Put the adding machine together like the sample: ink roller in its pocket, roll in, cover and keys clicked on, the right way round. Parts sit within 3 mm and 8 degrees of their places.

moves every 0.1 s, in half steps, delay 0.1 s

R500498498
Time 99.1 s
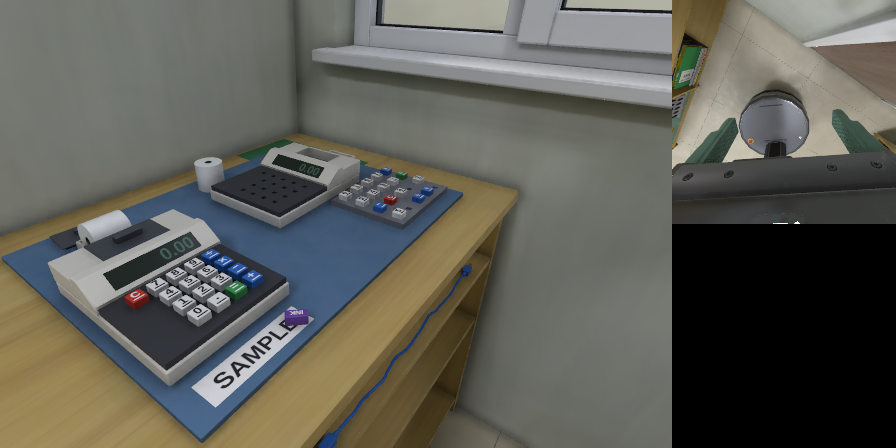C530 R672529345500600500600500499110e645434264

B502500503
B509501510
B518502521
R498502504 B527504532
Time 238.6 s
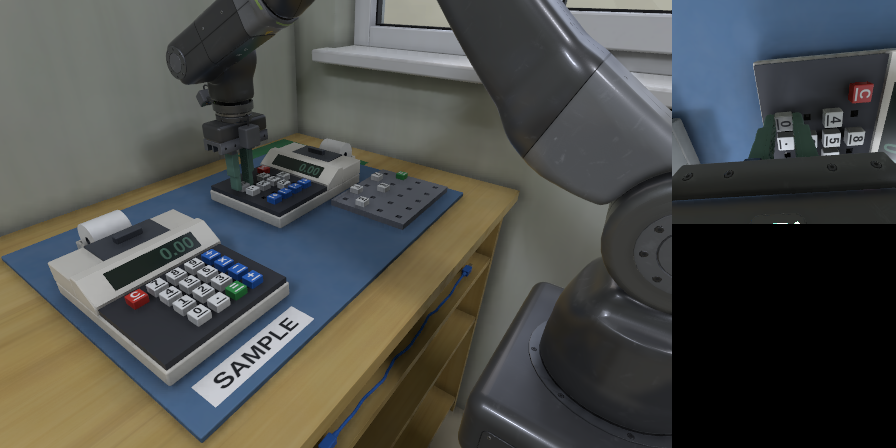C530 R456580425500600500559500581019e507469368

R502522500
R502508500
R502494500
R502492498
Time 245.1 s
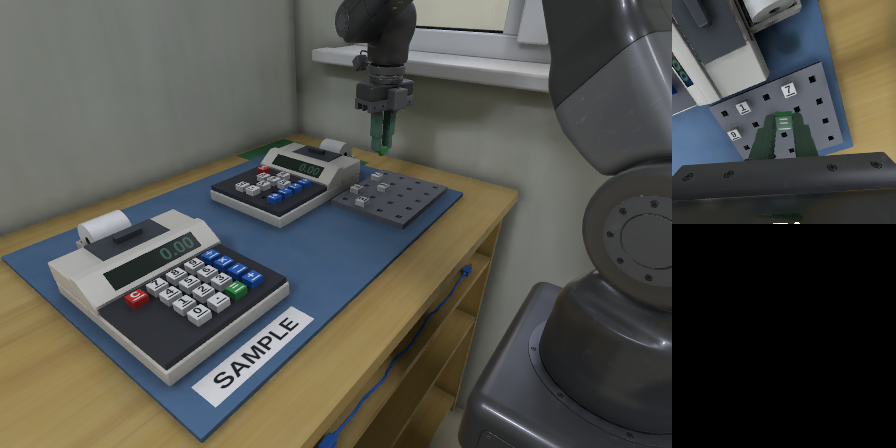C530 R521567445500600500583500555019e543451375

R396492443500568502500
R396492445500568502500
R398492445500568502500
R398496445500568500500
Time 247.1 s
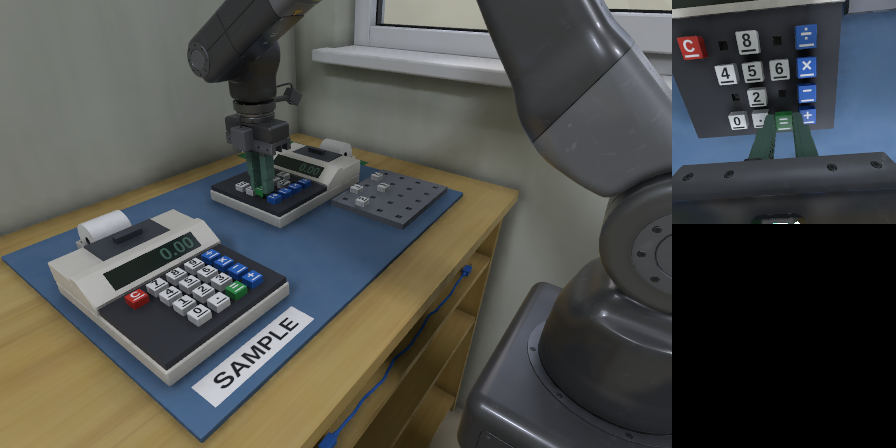C530 R467578416500600500581500441019e514459363

hold
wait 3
R502500500
hold
hold
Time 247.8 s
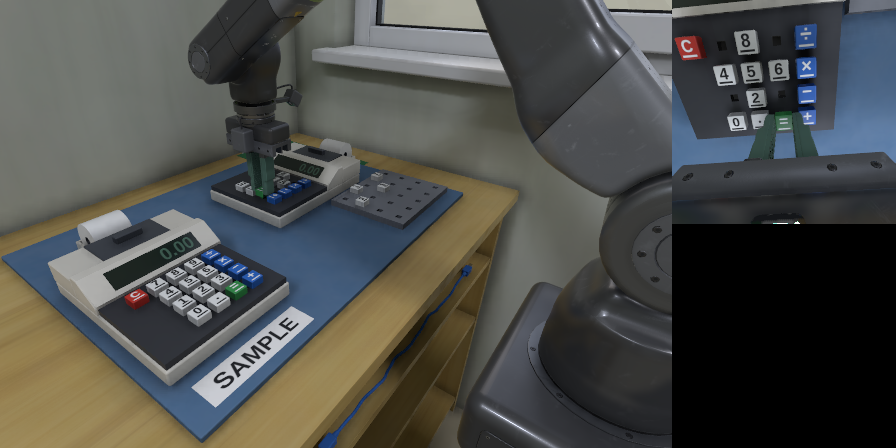C530 R467578416500600500581500441019e514460363

R502498500
hold
hold
R502498498500500500510
R502498498500500500503
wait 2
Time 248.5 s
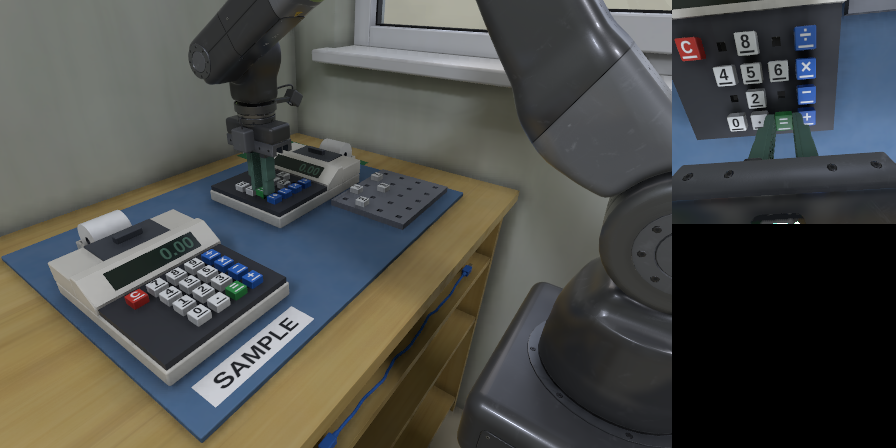C530 R467578416500600500581500441028e514460363

hold
hold
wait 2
R500494500
R500492500500500500486
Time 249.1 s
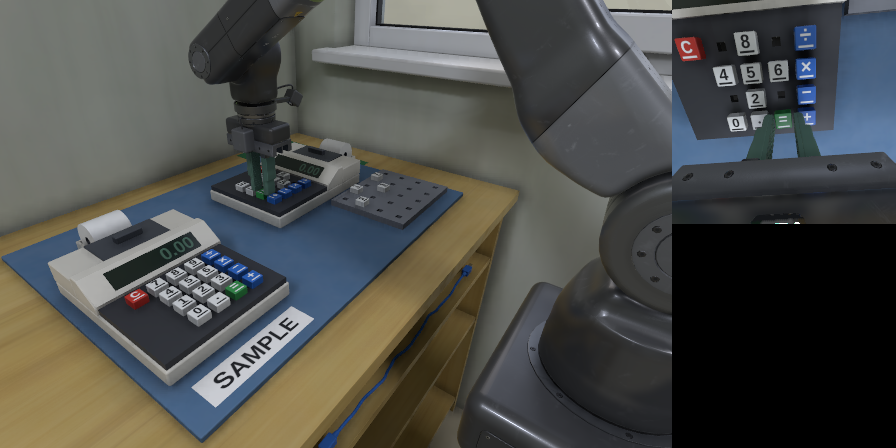C530 R467578416500600500581500441022e514460363

R502492498
R502496498
hold
hold
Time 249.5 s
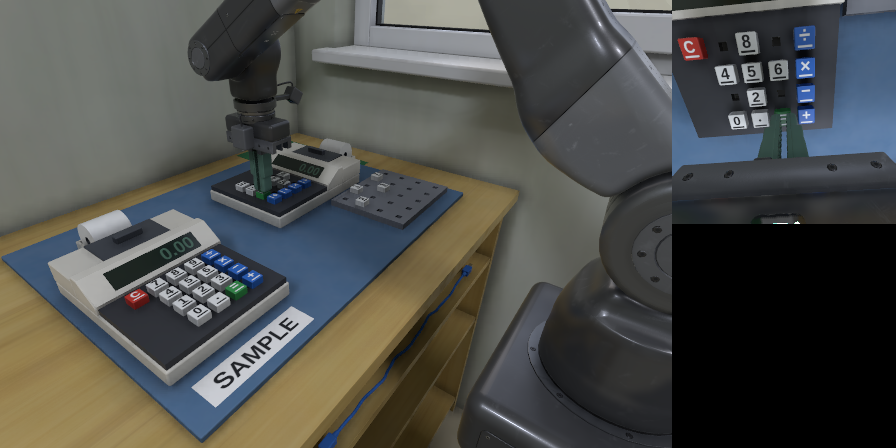C530 R467577416500600500581500441006e515459363

hold
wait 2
R502510500
R502518500
R500520498
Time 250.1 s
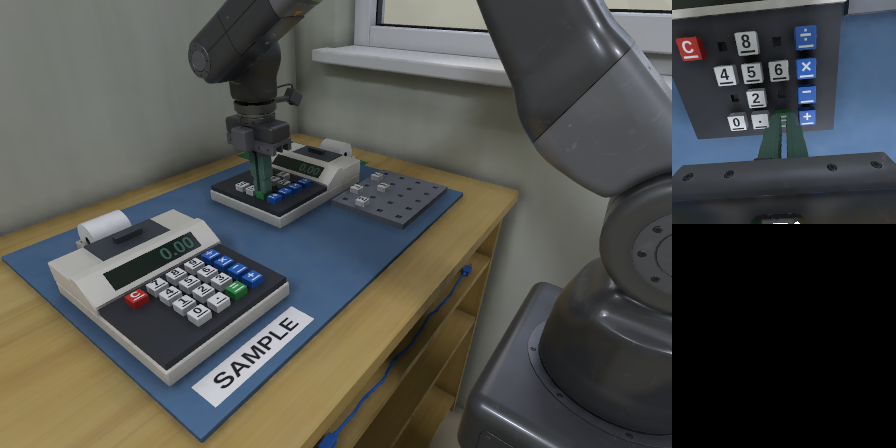C530 R467578416500600500581500441006e514460363

R500522498
R500524498
R500520498
R500506498
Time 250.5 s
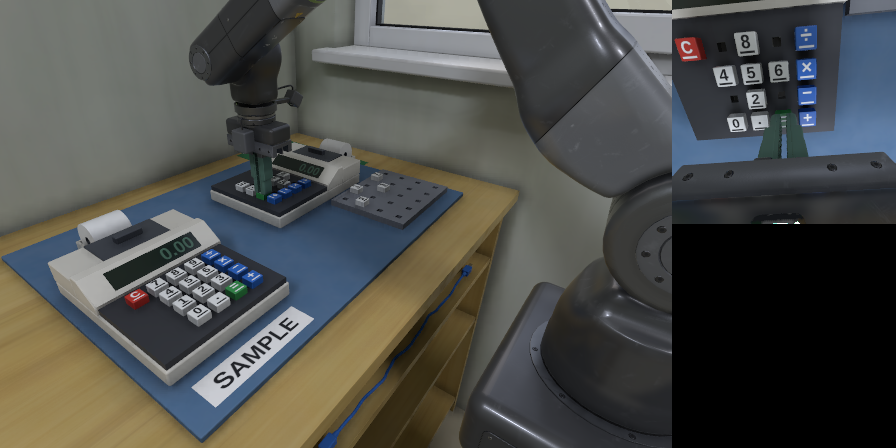C530 R467578416500600500581500441005e514460363

R500490498
R502486498
hold
hold
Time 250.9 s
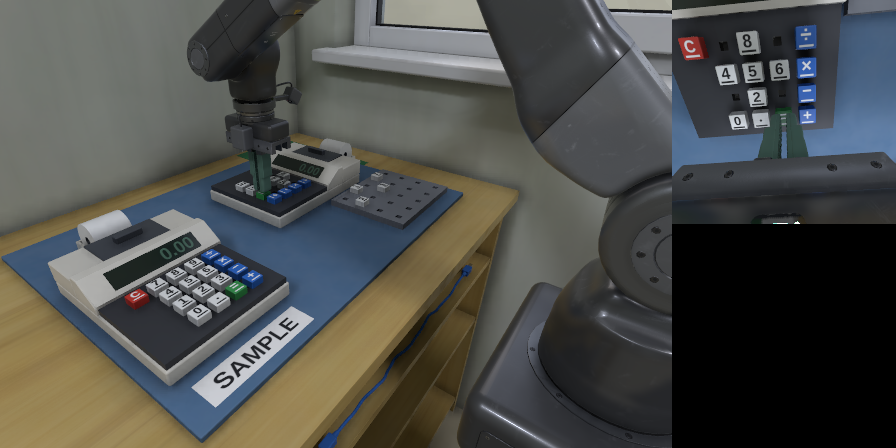C530 R467577416501600500581499441006e515459363

hold
R506470502500496502500
R516444508500488502524
R542438526500468500500
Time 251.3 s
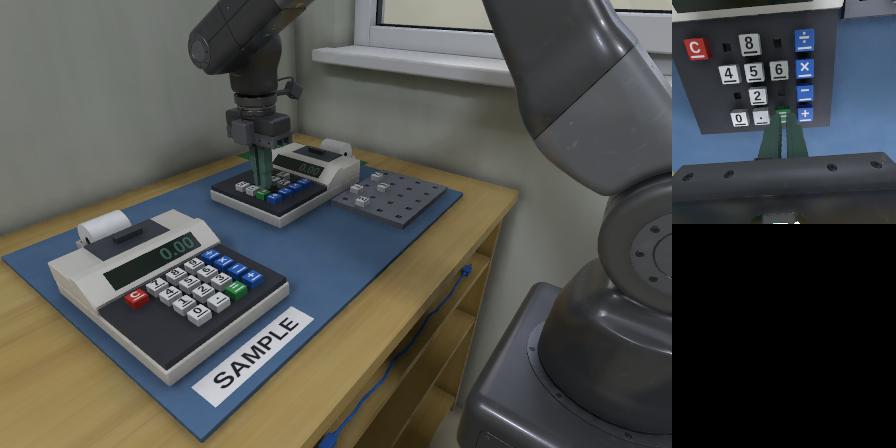C530 R468573417500600500582500443006e516458362

R568452542500448500500
R582476550500436500500
R586494549500432500500
R586506549500432498500
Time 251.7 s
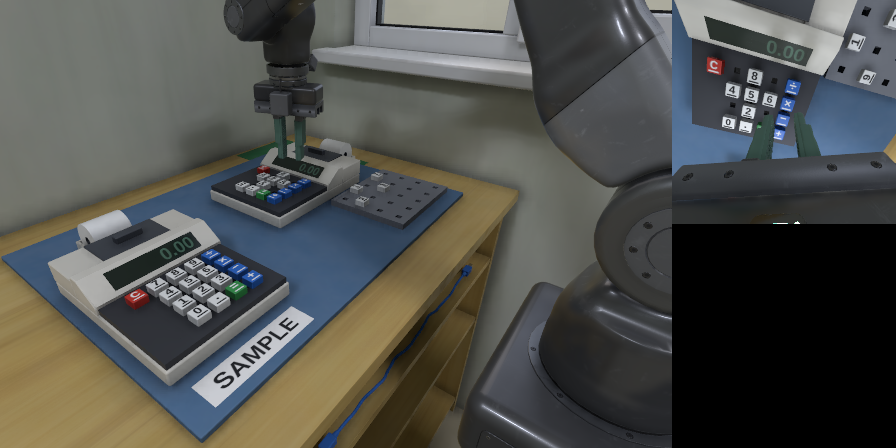C530 R482565426500600500598500479029e525452363

R584508552500432500500
R584510550500432500500
R586510549502432500500
R586510549502432500500
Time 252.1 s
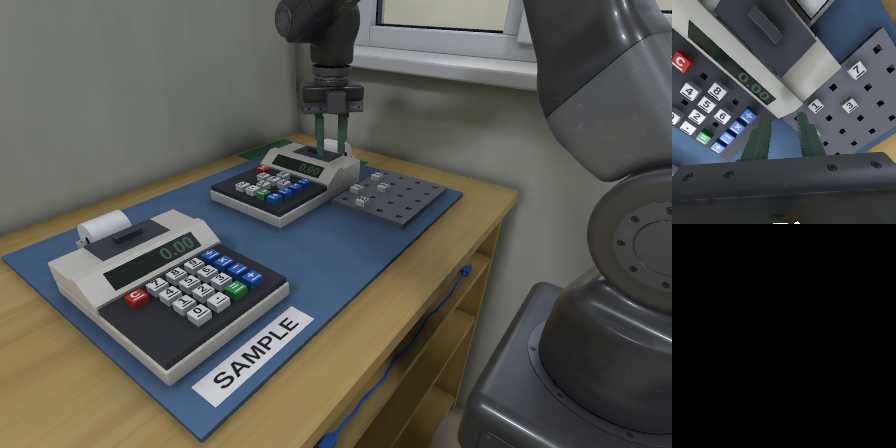C530 R501567437500600499596501529030e533452370

R584514550500432500500
R580528550500434498500
R574544544502440498500
R550554528502458500500
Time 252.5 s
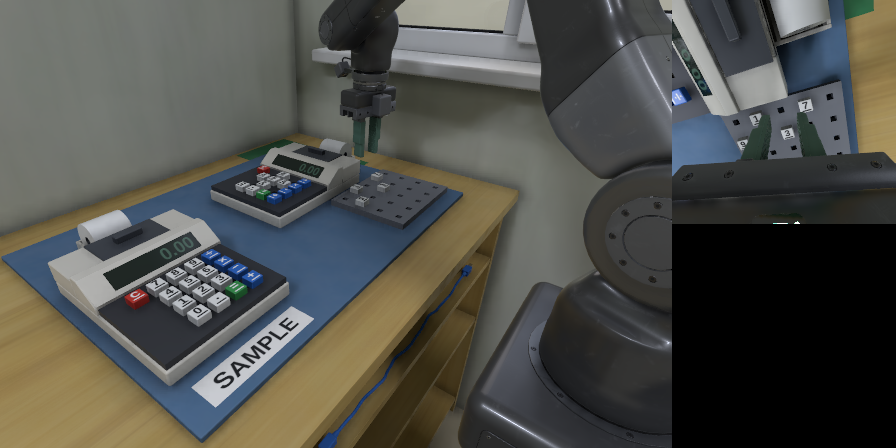C530 R518572448500600500570500571030e539454378

R526552512500478500500
R508532504
hold
R500498498502500500500
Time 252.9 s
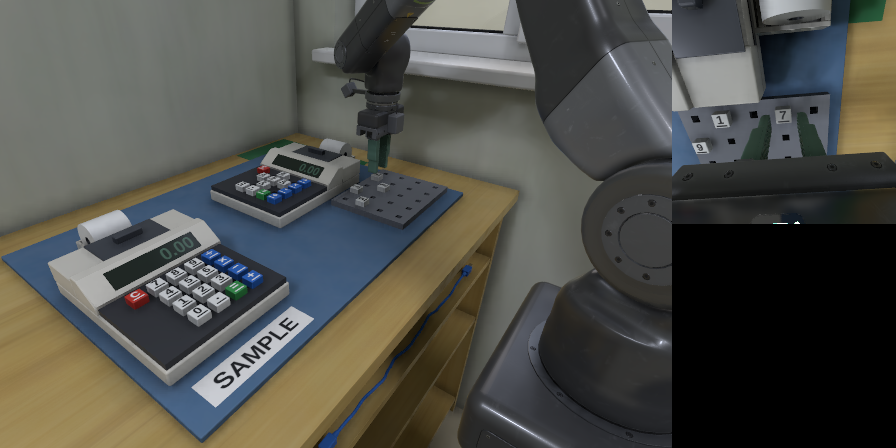C530 R524581452500600499559501581030e540459385

hold
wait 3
R500498496
R498498496
hold
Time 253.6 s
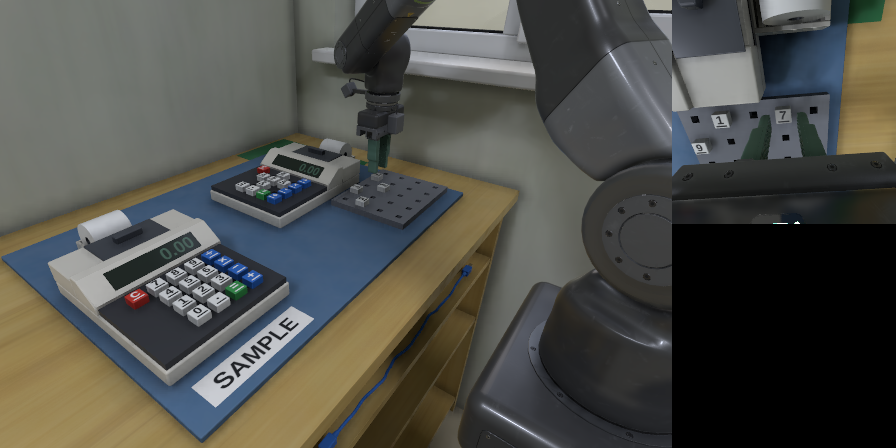C530 R524581451500600500559500581030e540459385

hold
hold
R502510498
R502522498
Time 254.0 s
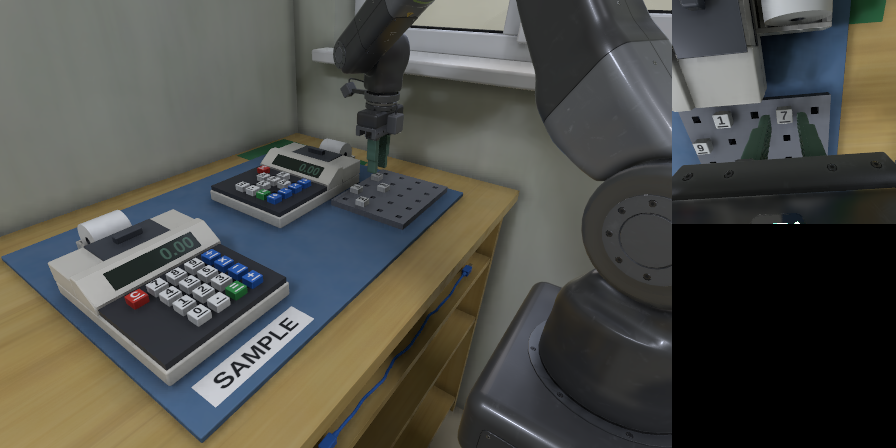C530 R523581451500600500559500581030e540459385

R500520498
R500508498
hold
hold
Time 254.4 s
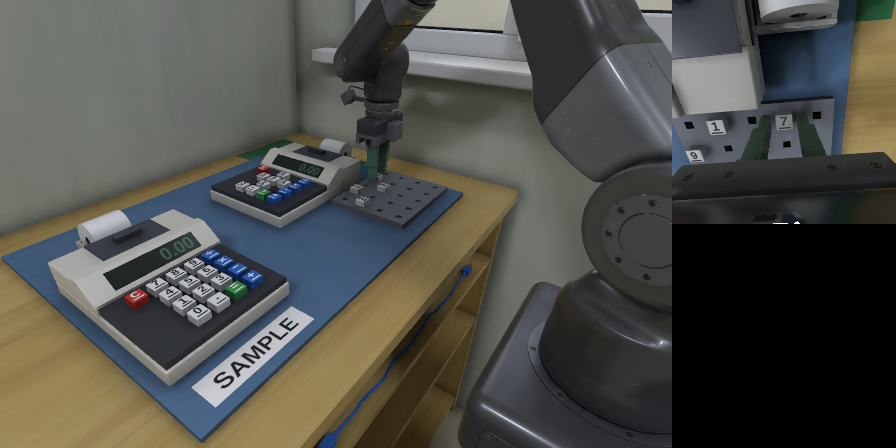C530 R523585451500600500559500581030e539461387

R500498498500500500470
hold
hold
hold
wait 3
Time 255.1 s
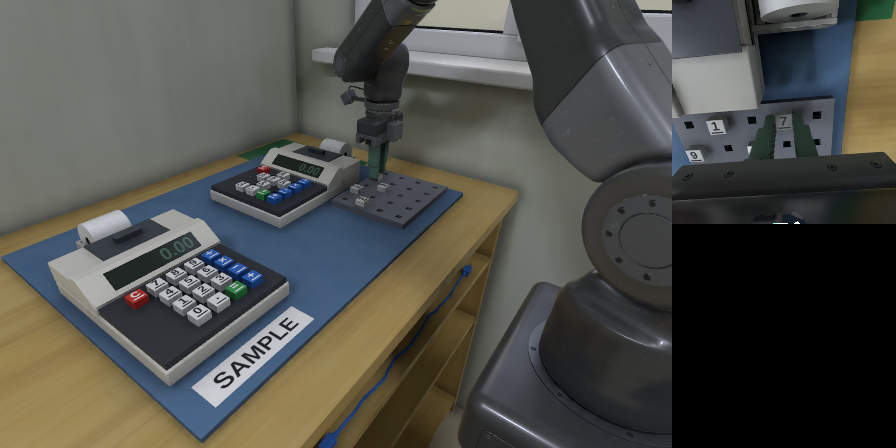C530 R523585451500600500559500581019e539461387

hold
R500488498
R500474498
R496448496500504500500
R486426494500512500500
R462418490500532500500
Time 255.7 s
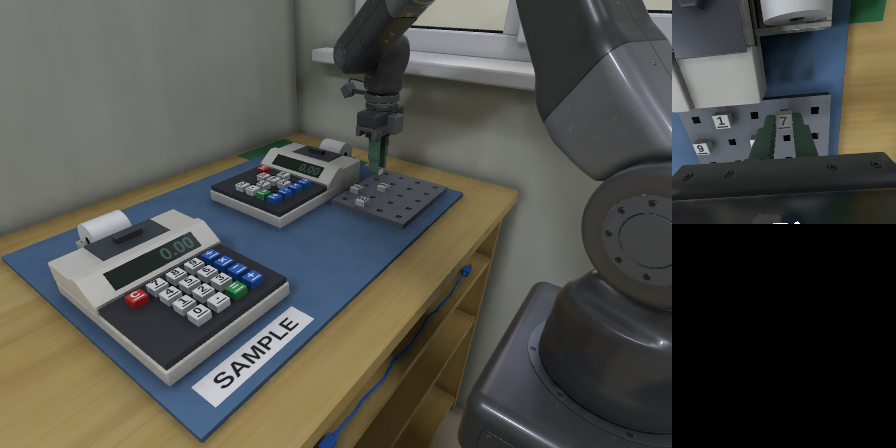C530 R523579451500600500560500580019e540458384

R438424486500550500500
R422450484500562500500
R418476484500568500500
R418490484500570500500
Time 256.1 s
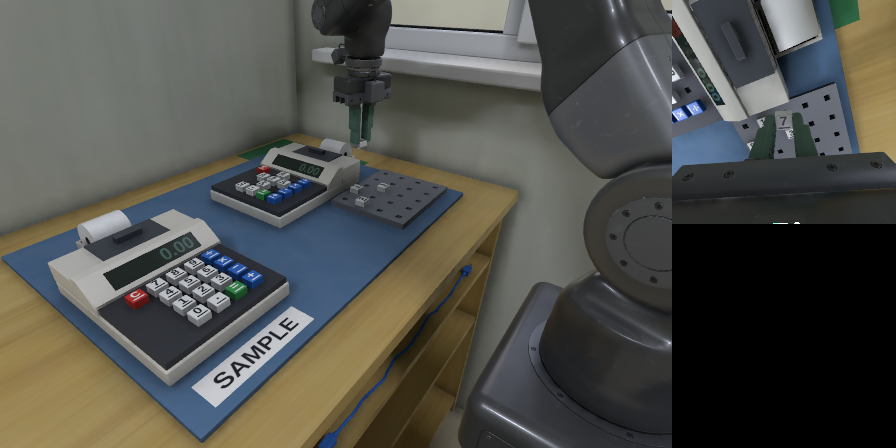C530 R511564449500600500583500556019e538454377

R418492484500568500500
R418492482500568500500
R418494482500570502500
R418494484500570502500
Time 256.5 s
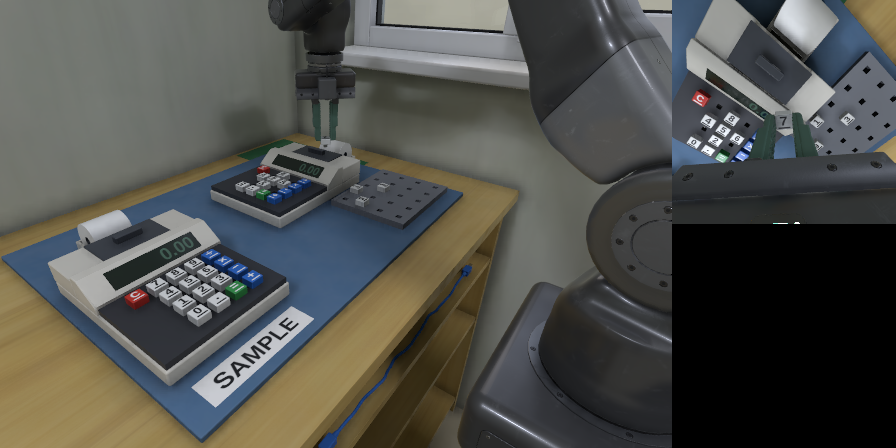C530 R493563446501600500600499508019e530457375

R418500484500568500500
R420518484500566500500
R428538486502560500500
R452552490502542502500
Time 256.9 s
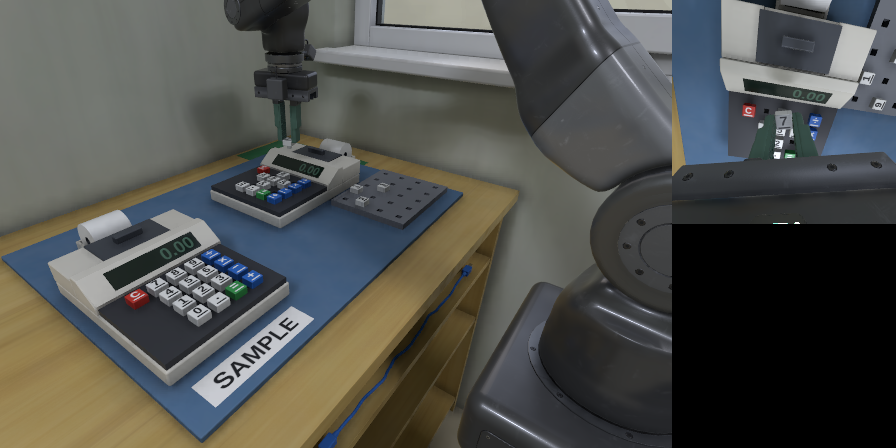C530 R475564442501600500591499458019e521462374

R478552494500520502500
R494532498
R500512498500502500500
hold
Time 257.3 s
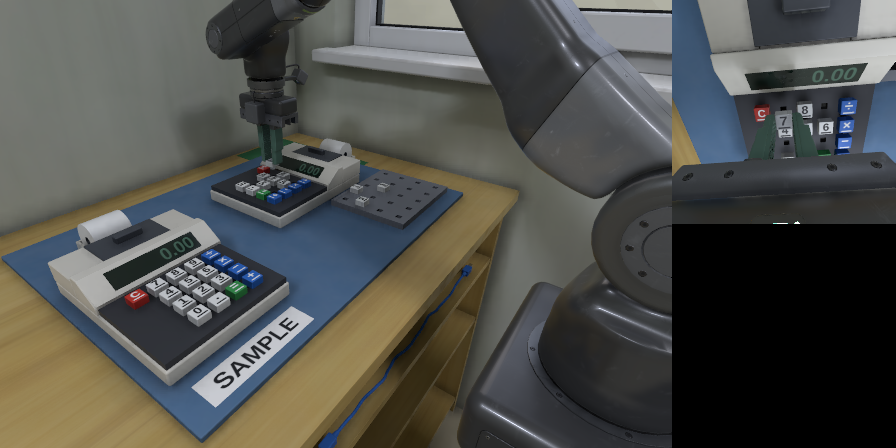C530 R468574441500600500581500441019e515468376

hold
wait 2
R502496500
hold
R502498500
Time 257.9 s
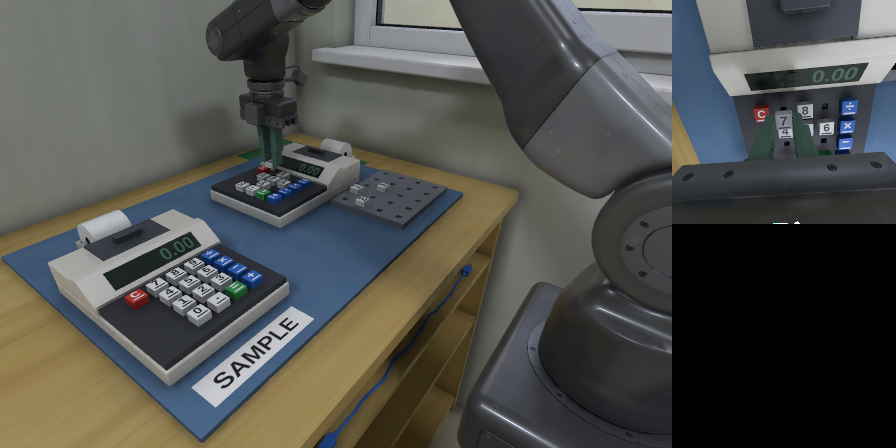C530 R468574441500600500581500441019e515468376

hold
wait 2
R502508498
R502518500
R502520500
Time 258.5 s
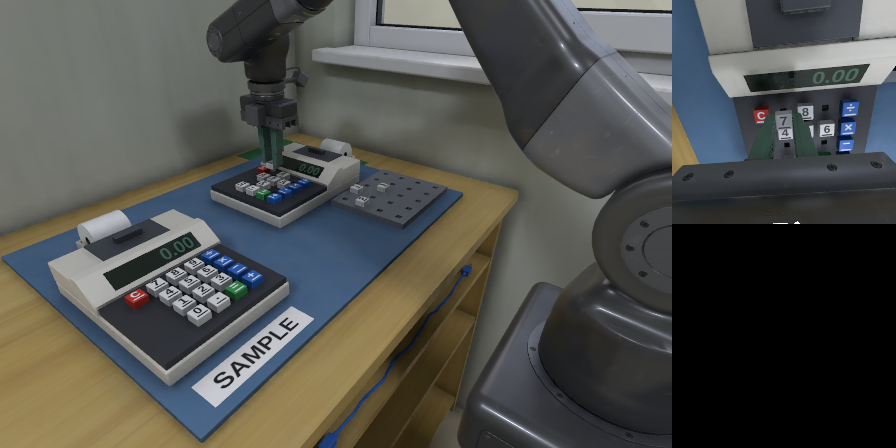C530 R468575441500600500581500441019e514468376

R502512498
R502506498
R500502498
hold
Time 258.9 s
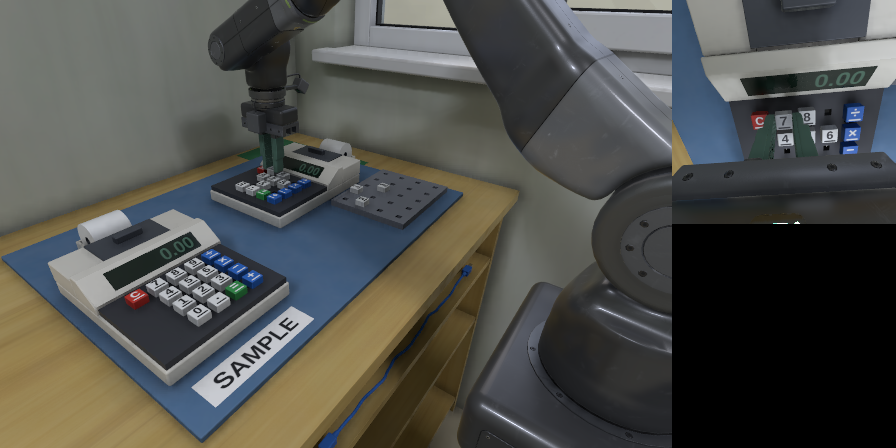C530 R469578442500600500581500441019e514470377

hold
hold
R502498498500500500510
R502498498500500500503
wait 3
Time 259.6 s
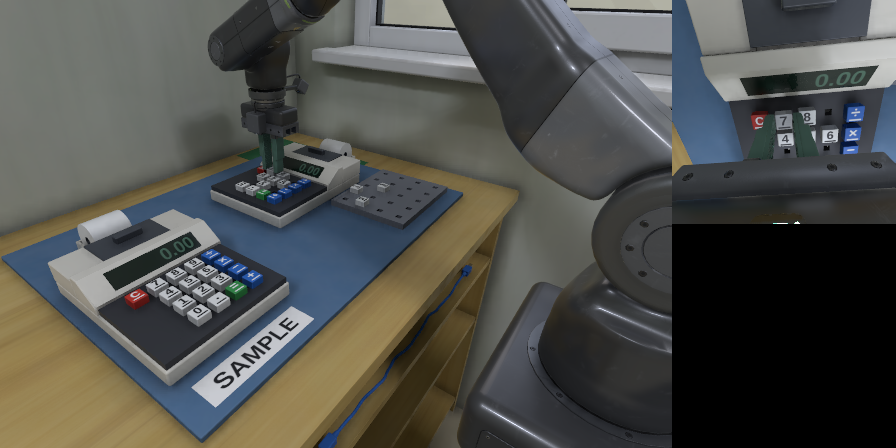C530 R468578441500600500581500441022e514470377

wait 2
R500496500
R500492498500500502486
R500492498
hold
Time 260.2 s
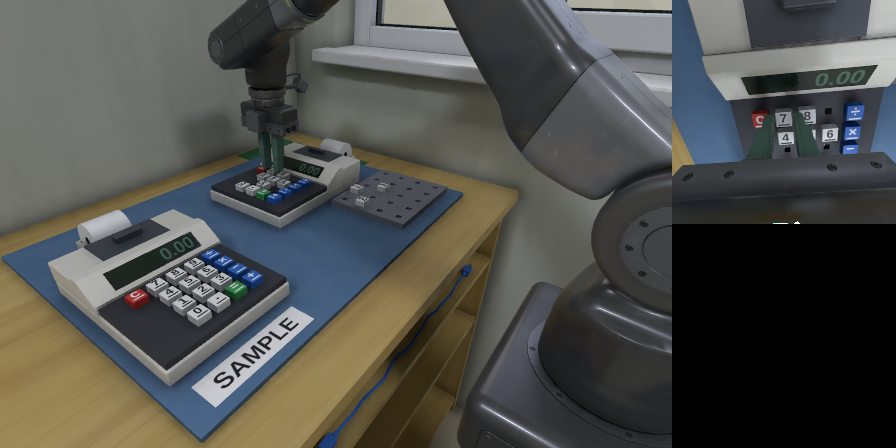C530 R468577441500600500581500441022e514469377

hold
hold
hold
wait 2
R502508498
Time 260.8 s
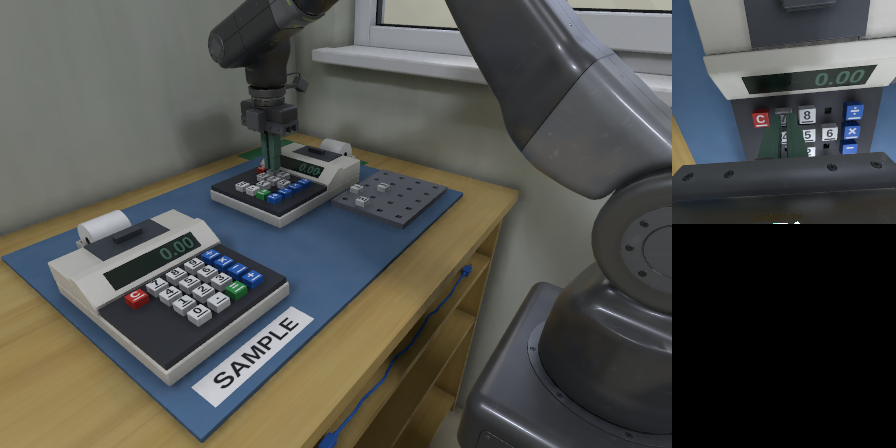C530 R468577441500600500581500441006e514469377

R502518498
R502522500
R502522500
R500524500
